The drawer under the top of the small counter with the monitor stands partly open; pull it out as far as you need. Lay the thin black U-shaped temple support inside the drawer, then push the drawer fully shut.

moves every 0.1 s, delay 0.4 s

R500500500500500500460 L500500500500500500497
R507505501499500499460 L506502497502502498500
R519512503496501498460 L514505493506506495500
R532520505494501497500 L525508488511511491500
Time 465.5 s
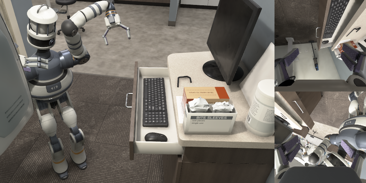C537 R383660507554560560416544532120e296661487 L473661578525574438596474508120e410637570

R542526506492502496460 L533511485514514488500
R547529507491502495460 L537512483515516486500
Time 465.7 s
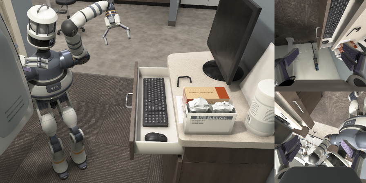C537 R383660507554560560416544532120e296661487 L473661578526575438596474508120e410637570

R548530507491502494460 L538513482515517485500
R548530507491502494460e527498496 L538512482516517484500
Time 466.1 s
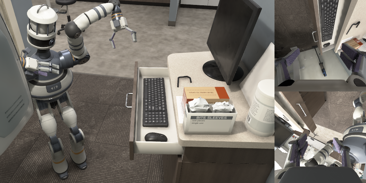C537 R397669510557562554418550529080e301660486 L484664573526581447592462487117e415639568

R549531508490502494500e535497502 L539513482516517484500
R549530508491503494500e537497504 L539512482516517484500
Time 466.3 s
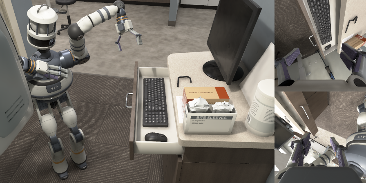C537 R409677512560564548421556525039e310659485 L493667568529584454582454467117e420641565

R548529507491503494500 L539511482515516485500
R548529507491502494500 L539512481515516485500
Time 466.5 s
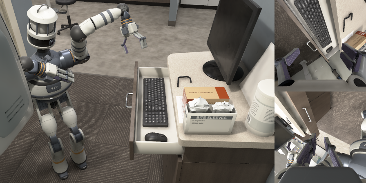C537 R417681513562565544423559523025e313658485 L499669566531586459575451456117e422643564

R549530507490502494500 L540512481516517484500
R549530507490503494500 L539512482516517484500
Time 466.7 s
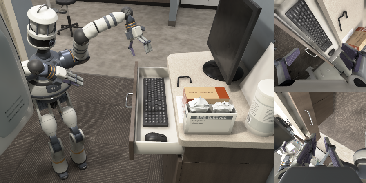C537 R427688515565565539425563519025e321658486 L507672562535587465563450441117e426646562

R548530507490503493500 L539512482516517484500
R548530507490502493500 L539511481516517484500
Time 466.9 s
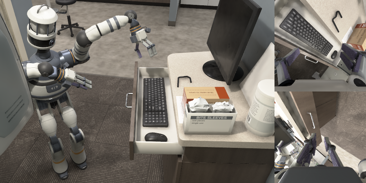C537 R437694516568565535427567516025e329657487 L515674558540587470551452429117e430648561

R548529507491502494500 L539511481515517484500
R541524506492502495500e538509523 L538511482515517484500
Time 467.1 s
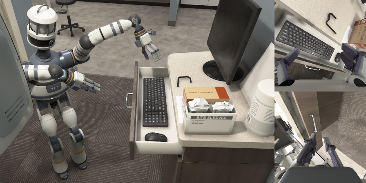C537 R447700518570565530430570512025e338657490 L523677554546586475537457418117e434651559

R531518505493502496500e528508519 L537511483515516484500
R519510503496502497500e516504513 L532509484513514486500
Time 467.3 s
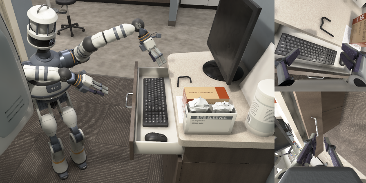C537 R459708520574563523434575507025e351658496 L533680550553583480518466408117e440657558

R508504501498501498500e507500507 L525506488509511490500
Re501498503 L515504493505507494500
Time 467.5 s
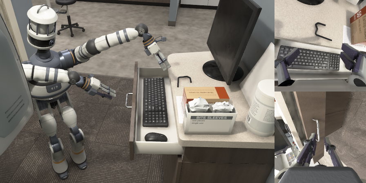C537 R467713521575563520436576504025e356659498 L539682547557580482507473404117e442658558

L506501497502503496500
hold
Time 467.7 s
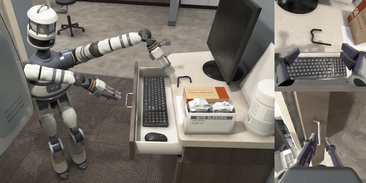C537 R472716522577562517437578502025e362661502 L547684543563576484494484402117e446662558

hold
L500500500
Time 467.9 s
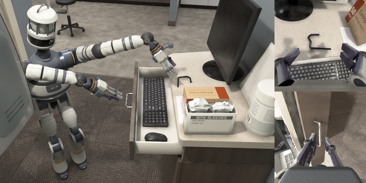C537 R473717522578561516438578501025e364662503 L551685541566573484486490401117e449665559

R502502500 L502503500
R509507502 L507511498
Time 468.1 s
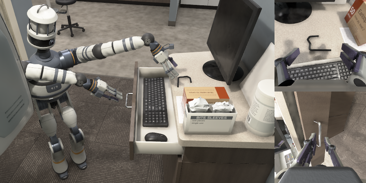C537 R473717522578561516438579501025e364661504 L552686541567572483485492402117e450666559

R517512504 L513519497500499500500
R522516505 L515525496
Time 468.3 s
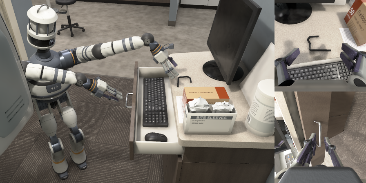C537 R473716522578561516438579501025e364661504 L552685541568572483485491402117e449665558

R521516504 L514525497
R517513504 L509520498500500500497
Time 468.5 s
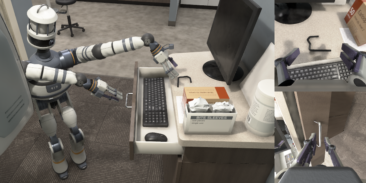C537 R474717522578561516438579501025e365662504 L553686541568572483485491402117e450666558

R513509503 L505514499
R507505502 L502507499
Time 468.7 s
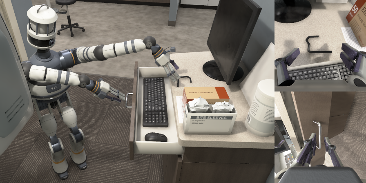C537 R478720523578561516438578501025e368665505 L556691540568572484486492401117e452668559

hold
hold
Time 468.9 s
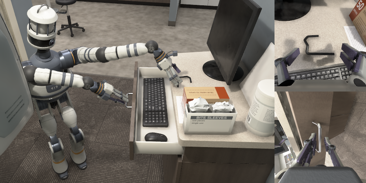C537 R482724524577561516438578501025e373671507 L558697539568572484486492401117e455672559

R500500500500500499475 L500500500500500500460
L500501500500500500460
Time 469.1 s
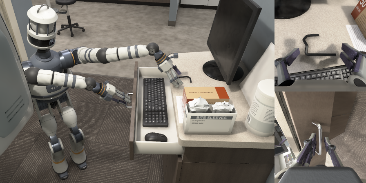C537 R484725524578561516438578501025e375673508 L559699539567572484486492401117e455673559

R500500499500500500500 L500500500500500500460
L500501500500500500490
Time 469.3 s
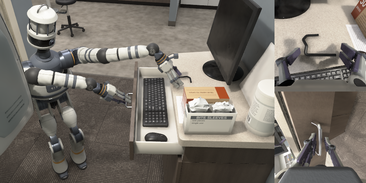C537 R484725524578561516438579501025e375673508 L559699539568572484486492401114e455673559

L500501500500500500490
L500501500500500500490
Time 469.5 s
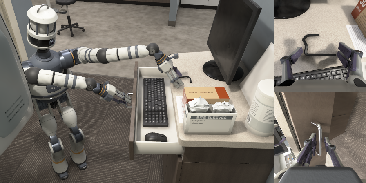C537 R484725524578560516439579501025e375673508 L559699539568572484486492401096e455673559

hold
Le502509497
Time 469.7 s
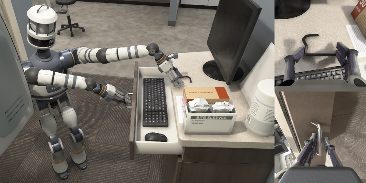C537 R484725524578561516439579501014e374673508 L559698539568572484486491401094e455673559

Le504515496
L501501500e505518497
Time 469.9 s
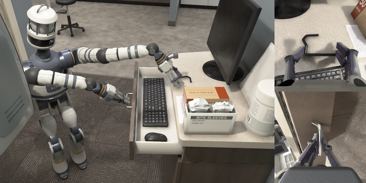C537 R484725524578561516439579501009e374673508 L559698539568572484486491401094e455673559

Le506518498
Le506518499
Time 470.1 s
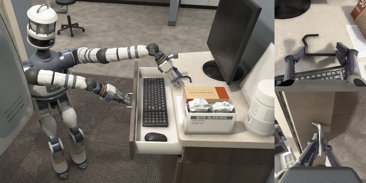C537 R484725524578561516439579501009e374673508 L559698539568572484486491401094e455674558

R499500500 L499500500e505516499
R489500501 L496493501e501507499
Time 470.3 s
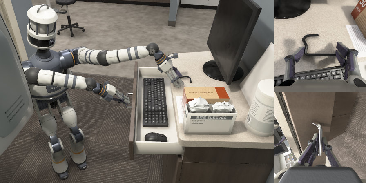C537 R484725524578561516439579501009e374673508 L559698539568572484486491401094e456676558

R477500501 L489485503
R464500501 L475482509
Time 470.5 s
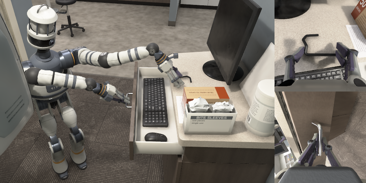C537 R484725524578560516439579501009e374673508 L559698539568572484486491401094e457681557

R460500502 L463488514
R465500501 L457497517
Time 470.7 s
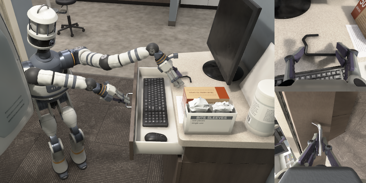C537 R484725524578560516439579501009e374673508 L559698539568572484486491401094e458682557

R476500501 L456501518
R487500501 L457503518
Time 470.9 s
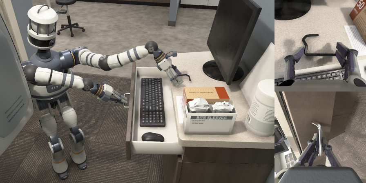C537 R479725524579560516439580501009e372668507 L556695540568572483485491401094e457682556

L459504516e472509485
L468504513e484510491
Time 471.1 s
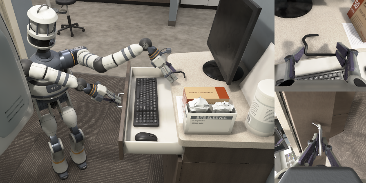C537 R470725524579559516440580501009e367661507 L548693543569571483485491402094e450682551

L479503509
L489501505
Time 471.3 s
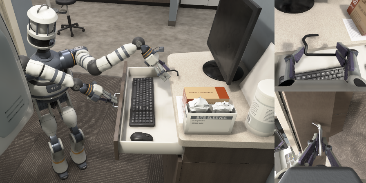C537 R466725525578560516439579501009e364656508 L539693547569570483485490402094e443684546

hold
hold
